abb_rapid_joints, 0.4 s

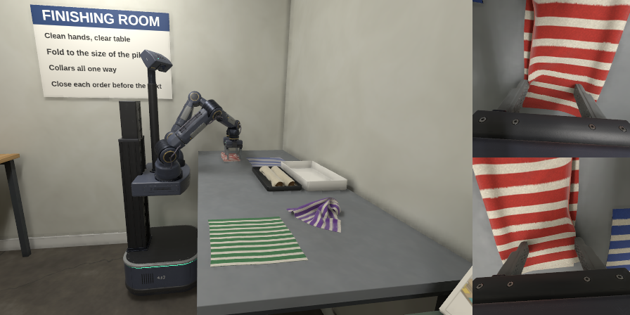R joints -22 53 24 78 -38 70 -32, 475 71 15, 1 0 -100, 100 0 1, 72. L joints -1 27 2 98 -25 57 -72, 474 221 15, 2 0 -100, -100 0 -2, 72. Torso joints 369. Base. Camera 235 -1595 401, 15 96 -22, 99 -15 1
T_ROB_R: MoveAbsJ [-21.9,53.1,23.6,77.8,-37.6,69.8,-32.3], vmax, fine, tool0;
T_ROB_R: g_MoveTo 72.0;
T_ROB_L: MoveAbsJ [-1.3,27.3,2.4,98.2,-25.3,57.2,-72.2], vmax, fine, tool0;
T_ROB_L: g_MoveTo 72.2;
Set_torso [368.6];
Set_base [0.0,0.0,0.0];

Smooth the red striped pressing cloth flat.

T_ROB_R: MoveAbsJ [-21.3,52.5,23.6,78.8,-37.7,69.3,-32.5], vmax, fine, tool0;
T_ROB_L: MoveAbsJ [-0.7,27.4,2.3,97.6,-25.2,58.0,-73.1], vmax, fine, tool0;
T_ROB_L: g_MoveTo 72.3;
Set_base [0.0,0.2,0.0];
